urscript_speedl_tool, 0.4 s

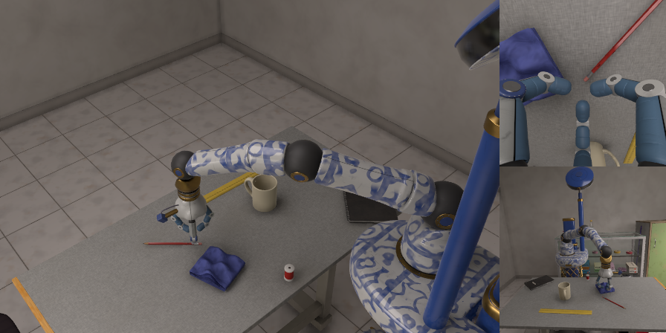R -174 1123 1052, 1 100 -1, -12 1 99, 24, tips 0 -24 133, 16 9 133, -16 9 133. Camera 1191, -1 64 77, 100 1 0

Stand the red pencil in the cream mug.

speedl(in_tool([0.020, 0.045, 0.132, -0.02, 0.00, 0.32]), a=5)
rq_move(229)
set_thumb([0.000, 0.010, -0.007])
set_index([-0.014, -0.008, -0.010])
set_middle([0.014, -0.008, -0.010])
